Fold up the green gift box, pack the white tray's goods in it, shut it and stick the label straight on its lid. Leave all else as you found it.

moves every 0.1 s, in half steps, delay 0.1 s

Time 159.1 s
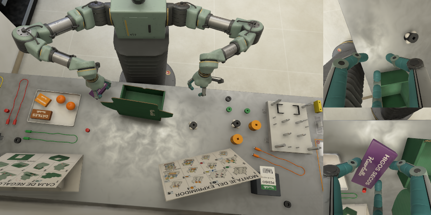C572 R425757356500600500584500446061t500454646i529520645m471520646e361686382 L553748355499599486527487405044t500530647i526485647m474485647e608695407

R622496479500478500500
R622496479500478500500
R622496479500478498500i502491500m498491499
R620498479498478498500
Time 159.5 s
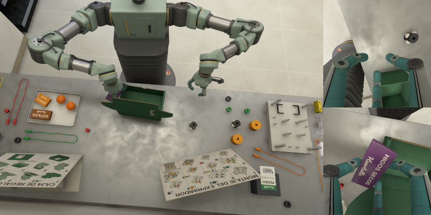C572 R448756351499600501591501459061t500454646i529520645m471520645e382683370 L553748355499599486527487405044t500530647i526485647m474485647e608695407

R620498479498478498500
R621496477498480500500
R620496479500480500500
R620496479500478498500
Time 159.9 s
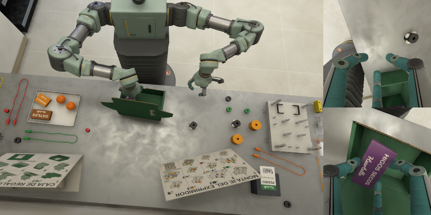C572 R471756346499600500596501471061t500454647i529519646m471519645e404684362 L553748355499599486527487405044t500530647i526485647m474485647e608695407

R618498478498478498500
R612498479498480498500
R576496488498486500500
R533496496
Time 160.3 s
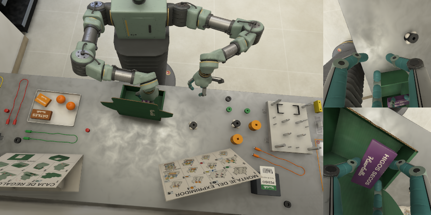C572 R491757342499600501599501484061t500454647i529519646m471519645e424687360 L553748355499599486527487405044t500530647i526485647m474485647e608695407

R504496501
hold
hold
hold
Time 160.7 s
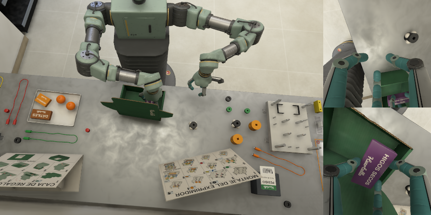C572 R492756342500600500599500484061t500454647i529519646m471519645e424687360 L553748355499599486527487405044t500530647i526485647m474485647e608695407

hold
hold
hold
R495496503
hold
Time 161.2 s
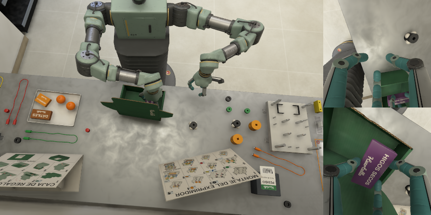C572 R492757342500600500599500484061t500454647i529519646m471519645e424687360 L553748355499599486527487405044t500530647i526485647m474485647e608695407

hold
hold
R498536502
R498576502
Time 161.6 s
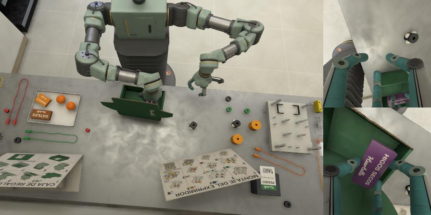C572 R492757342500600500599500484061t500454647i529519646m471519645e424688359 L553748355499599486527487405044t500530647i526485647m474485647e608695407

R497604504
R498602502
R497578504
R499550504
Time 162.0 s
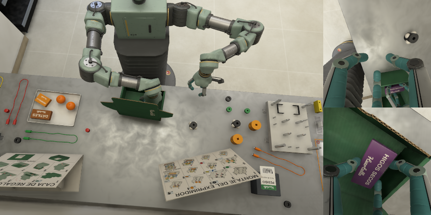C572 R492775342500600500599500484061t500454647i529519646m471519645e425701357 L553748355499599486527487405044t500530647i526485647m474485647e608695407

R499522504
R497508504
R498502502
hold
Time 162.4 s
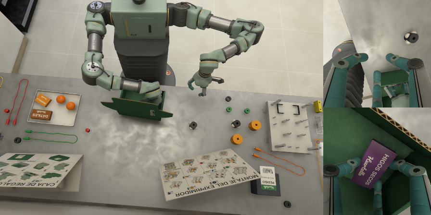C572 R492780342500600500599500484061t500454647i529519646m471519645e425703356 L553748355499599486527487405044t500530647i526485647m474485647e608695407

R498500502
R498500502
R498502502
hold
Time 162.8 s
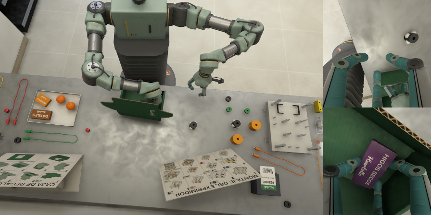C572 R492781342500600500599500484061t500454647i529519646m471519645e425704356 L553748355499599486527487405044t500530647i526485647m474485647e608695407

R497502504
hold
R499502504
R500500502
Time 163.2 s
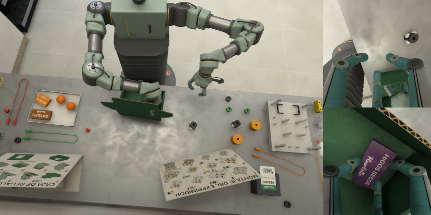C572 R492781342500600500599500484061t500454647i529519646m471519645e425705356 L553748355499599486527487405044t500530647i526485647m474485647e608695407

R500502502
R498500502
R498502502
R498504502t500510499i500496499m499497500
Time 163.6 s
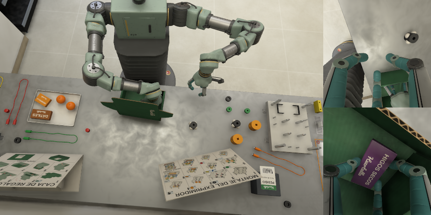C572 R492782342500600500599500484062t500454647i529520645m471520645e425705356 L553748355499599486527487405044t500530647i526485647m474485647e608695407

Rt500503500i500498500m499498500
Rt500499500i501500500m499500500
R498502502t500498500i502501500m498501500
Rt500497500i504501500m496501500
Rt500496500i505502500m495502500
Rt500493500i513506501m487505501
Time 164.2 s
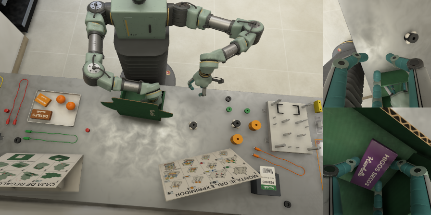C572 R492783342500600500599500484068t500450647i532521646m469521645e425705356 L553748355499599486527487405044t500530647i526485647m474485647e608695407

Rt500496500i511505501
Rt500501500i508503501m491503501
Rt500504500
Rt500503500i502500500
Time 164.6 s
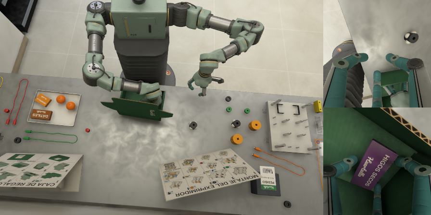C572 R492783342500600500599500484086t500447647i543526647m457525647e425705356 L553748355499599486527487405044t500530647i526485647m474485647e608695407

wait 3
R497496504
hold
R498496502
hold
hold
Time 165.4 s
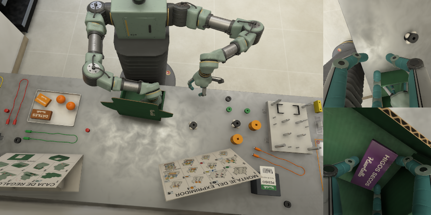C572 R492782342500600500599500484086t500449647i544526647m456525647e425705356 L553748355499599486527487405044t500530647i526485647m474485647e608695407

hold
R497450504
R497404504
R498372502
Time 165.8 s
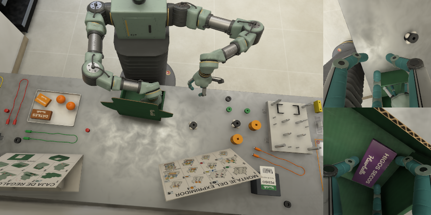C572 R492775342500600500599500484086t500449647i544526647m456525647e424700357 L553748355499599486527487405044t500530647i526485647m474485647e608695407

R491376504500502500500
R465400511500510500500t500504500i495497500m505497500
R433432517500518500500t500503500i498499500m501499500
R401466525502526500500t500504500i496497500m505497500
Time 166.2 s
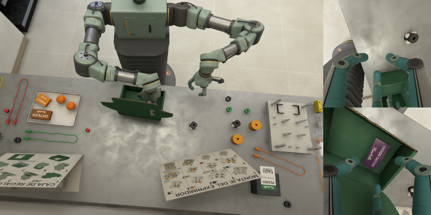C572 R487756344500600499598500479081t500451647i542524647m459524647e419686360 L553748355499599486527487405044t500530647i526485647m474485647e608695407

R380484527502530500500t500500499i501500500m499500500
R371494532500532500500t500499500i501500500
R371496532500532500500m498501500
R373496534500534500500e383496536
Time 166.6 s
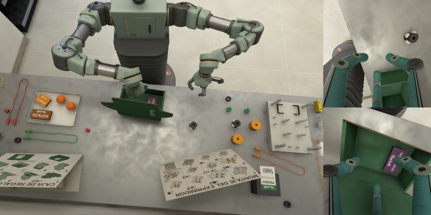C572 R464755349500600499592500460081t500451646i542524647m458524647e397681365 L553748355499599486527487405044t500530647i526485647m474485647e608695407

R373496534502534500500
R373496532502534500500
R371496532500532500500
R371496532500532500500
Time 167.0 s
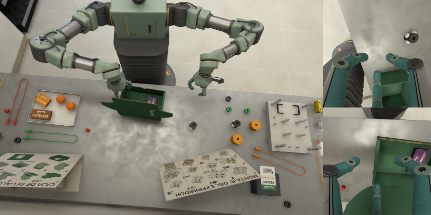C572 R441754355500600500581499442081t500451647i542524647m458524647e375680375 L553748355499599486527487405044t500530647i526485647m474485647e608696407

R371496532500532502500
R374496528502534502500
R375498524502534502500
R376500510502534500500
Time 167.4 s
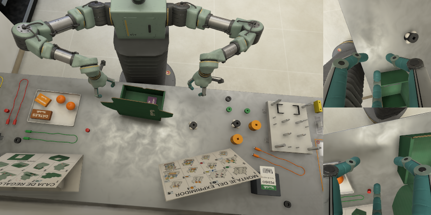C572 R418754360500600500567500426081t500451647i542524647m458524647e355682390 L553748355499599486527487405044t500530647i526485647m474485647e608696407

R377502494500532500500
R379504474500532500500
R381504460500532502500
R383506451500532502500
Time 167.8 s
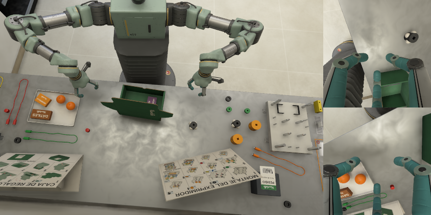C572 R395755356501600500550500413081t500451647i542524647m458524647e343689404 L553748355499599486527487405044t500530647i526485647m474485647e608696407

R384506447500532502500
R384508447500532502500
R382508446500532502500
R384506447500532502500
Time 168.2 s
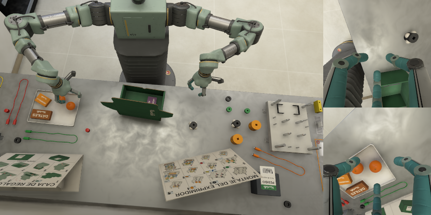C572 R374757346500600500531500405081t500451647i542524647m458524647e340694408 L553748355499599486527487405044t500530647i526485647m474485647e608696407

R384506447500532502500
R384506447500532502500
R384506447498532502500
R384506447498532502500
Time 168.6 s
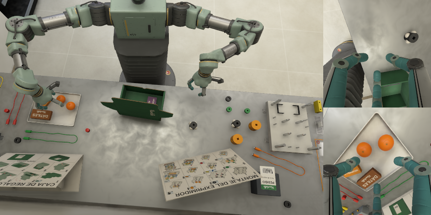C572 R352758336500600501511501401081t500451647i542524647m458524647e340696405 L553748355499599486527487405044t500530647i526485647m474485647e608696407

R388506447498532502500
R397504451498530502500
R414502459498524502500
R446500473500516502500
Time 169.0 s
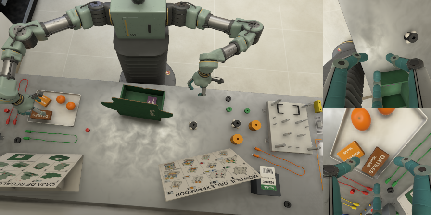C572 R332760327501600500492500400081t500451647i542524647m458524647e345699397 L552748355499599486527487405044t500530647i526485647m474485647e608696407

hold
hold
R504496503
hold
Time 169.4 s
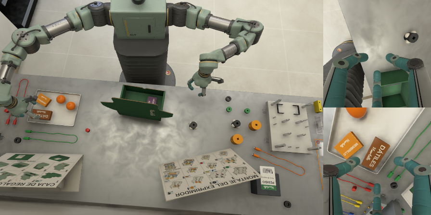C572 R329760325500600501489500401081t500451647i542524647m458524647e347699394 L552748355499599486527487405044t500530647i526485647m474485647e608696407

R502504502t500501500
R500544500
R500584500500498500500
R502594502
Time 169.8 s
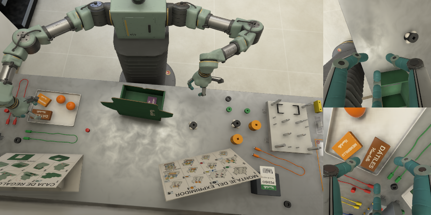C572 R329767325500600501489500401081t500452647i542524647m458524647e347703393 L553748355499599486527487405044t500530647i526485647m474485647e608696407

R502578502
R502560502498500500500
R501548504
R501530504
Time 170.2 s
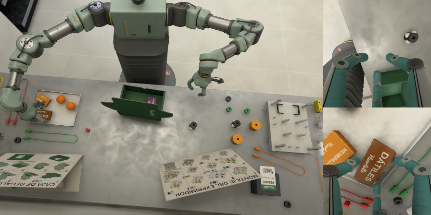C572 R329781325500600500490500401081t500452647i542524647m458524647e346709393 L552748355499599486527487405044t500530647i526485647m474485647e608696407

hold
R502500502
Rt500504500i496498500m504498500
Rt500505500
Rt500505500i496498500m504498500
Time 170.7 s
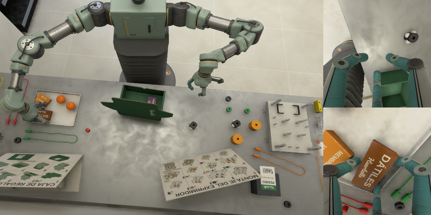C572 R329783325500600500490500401078t500453647i541523647m459523647e346710393 L552748355499599486527487405044t500530647i526485647m474485647e608696407

Rt500499500i496497500m501500500
Rt500499500i496497500
Ri500499500
Rt500506499i497498499m504497499
Rt500510498i493496498m509494498
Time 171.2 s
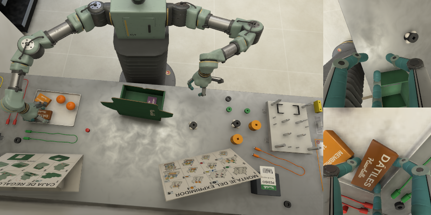C572 R329783325500600500490500401075t500453647i538522647m461523647e346710393 L552748355499599486527487405044t500530647i526485647m474485647e608696407

Rt500511498i489493497m512492497
Rm509493498
Rt500512499i492492499m507493499
Ri495492499
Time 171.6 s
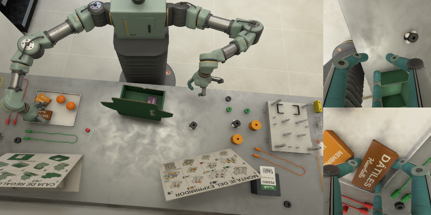C572 R329783325500600500490500401066t500455647i532521646m467522646e346710393 L552748355499599486527487405044t500530647i526485647m474485647e608696407

Rt500511499i496492499m505492499
hold
R502492502
R502466502
R502434502i496491499m504491499
R502402502e506452499
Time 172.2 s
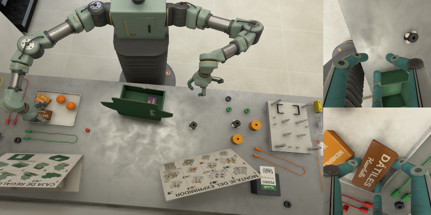C572 R329780325500600500490500401066t500455647i533521646m467521646e346708393 L552748355499599486527487405044t500530647i526485647m474485647e608696407

R507388505
R522394511500492500500
R545412521500484500500i497492498m503491498
R573446535500474500500
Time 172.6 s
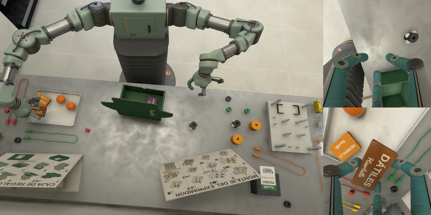C572 R331761326500600500493500400066t500455647i533520646m467521646e345699396 L553748355499599486527487405044t500530647i526485647m474485647e608696407

R599474546500464500500
R614492553500458500500t500512498i498491499m503491499
R620496554500456500500
R622496554502456500500
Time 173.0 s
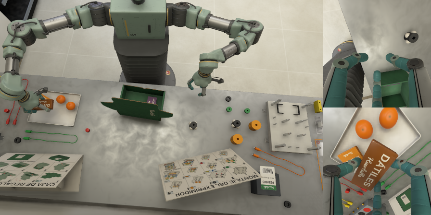C572 R349757334500600499515499401066t500454647i533520646m467520646e340697405 L552748355499599486527487405044t500530647i526485647m474485647e608696407

R622496554502456498500
R621496556502456498500e502490500
R619498556500456498500e508484491
R621498556500456498500
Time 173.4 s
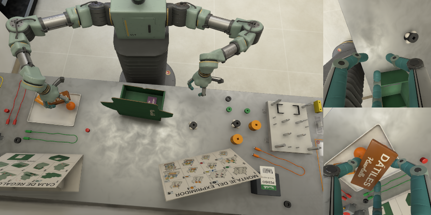C572 R371757343499600500542500409066t500454647i533519646m467520646e340695407 L553748355499599486527487405044t500530647i526485647m474485647e608696407

R620498554500456498500
R620496554502456498500
R620498552502458500500
R622496542500460500500
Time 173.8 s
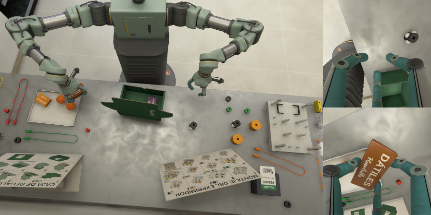C572 R393757353500600500566500425066t500454647i533519646m467520646e344692401 L553748355499599486527487405044t500530647i526485647m474485647e608695407

R622498530500464498500
R622496514500468498500
R622498500502472498500
R625496488500476498500
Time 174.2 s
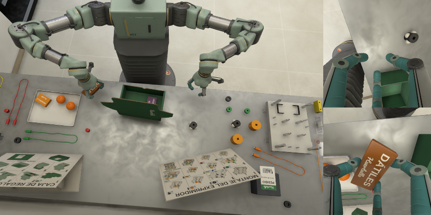C572 R415757357500600500581500441066t500454647i533519646m467520646e356687387 L553748355499599486527487405044t500530647i526485647m474485647e608695407

R624498482500478498500
R625496478500478500500
R622498479500478500500
R622496479498478500500
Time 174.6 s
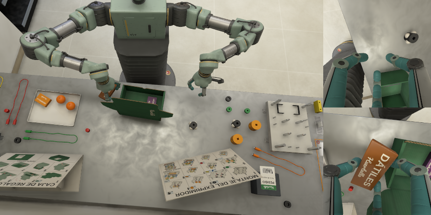C572 R439757353499600501589501454066t500454647i533519646m467520646e376684373 L553748355499599486527487405044t500530647i526485647m474485647e608695407

R622498479498478498500
R623496477498478498500
R623496477500478498500
R623496477500478500500
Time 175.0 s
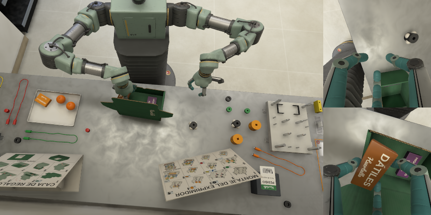C572 R462757348500600500594500467066t500454647i533519646m467520646e397684364 L553748355499599486527487405044t500530647i526485647m474485647e608695407

R623498477500478500500
R620498479498480500500
R614498480498480498500
R576496488498486498500
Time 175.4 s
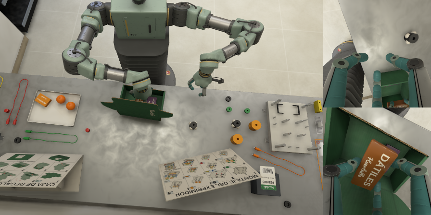C572 R485757344499600500598501480066t500454647i533519646m467520646e420687360 L553748355499599486527487405044t500530647i526485647m474485647e608695407

R533496496
R504496501
hold
hold
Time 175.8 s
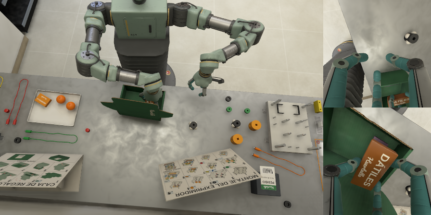C572 R492757342500600500599500484066t500454647i533519646m467520646e424688359 L553748355499599486527487405044t500530647i526485647m474485647e608695407

hold
hold
R500534502
R498568502
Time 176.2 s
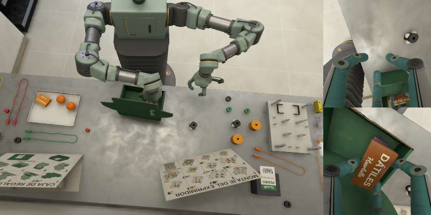C572 R492757342500600500599500484066t500454647i533519646m467520646e424689359 L553748355499599486527487405044t500530647i526485647m474485647e608695407

R495586503
R496574501
R498546502
R499520504
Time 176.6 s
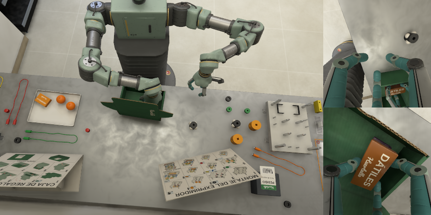C572 R492772342500600500599500484066t500454647i533519646m467520646e424698357 L553748355499599486527487405044t500530647i526485647m474485647e608695407

R499504504
R497500504
R498500502
R498500502
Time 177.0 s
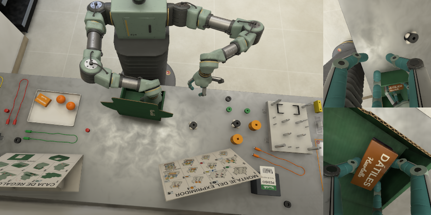C572 R492774342500600500599500484066t500454647i533519646m467520646e424699357 L553748355499599486527487405044t500530647i526485647m474485647e608695407

R498500502
R498500502
R498500502
R498500502
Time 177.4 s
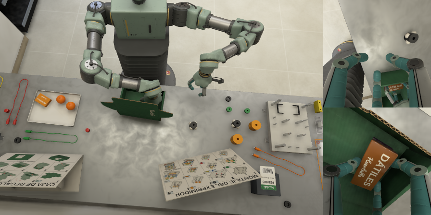C572 R492774342500600500599500484066t500454647i533519646m467520646e424699357 L553748355499599486527487405044t500530647i526485647m474485647e608695407

R497500504
R497500504
R497500504
R498500502
